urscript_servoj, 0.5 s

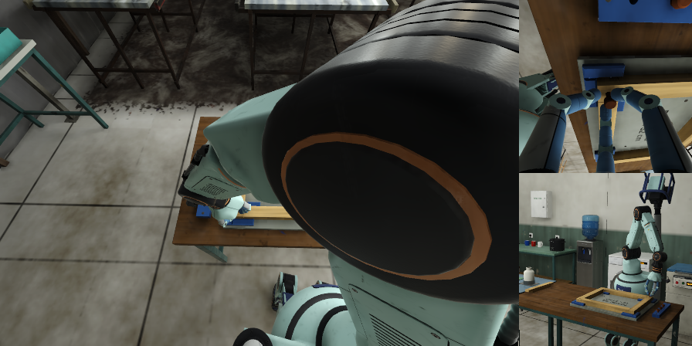R joints -62 25 121 -28 37 103, 213 340 67, 13 -12 -98, 94 -30 16, 17, tips 0 -16 146, 15 9 147, -14 9 147. Torso joints 286. Base. Camera 36 224 669, 47 11 -88, 22 -98 0
servoj([-1.0824, 0.4435, 2.1031, -0.4855, 0.6431, 1.8032])
rq_move(224)
set_thumb([0.000, -0.016, 0.146])
set_index([0.015, 0.009, 0.147])
set_middle([-0.014, 0.009, 0.147])
set_torso([0.286])
set_base([0.000, 0.000, 0.0000])

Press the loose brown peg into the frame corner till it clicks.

servoj([-1.0299, 0.4418, 2.0888, -0.3426, 0.6301, 1.6300])
rq_move(252)
set_index([0.005, 0.007, 0.144])
set_middle([-0.006, 0.007, 0.144])
